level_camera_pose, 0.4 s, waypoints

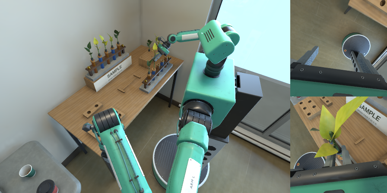R 85 741 1083, -63 71 -32, -45 -1 89, 17. L -124 630 266, 0 100 0, 35 0 94, 110. Base. Camera 1852, 0 75 66, 100 0 0
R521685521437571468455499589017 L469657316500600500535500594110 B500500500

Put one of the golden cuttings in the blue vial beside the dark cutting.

R521692520437571468455499589000
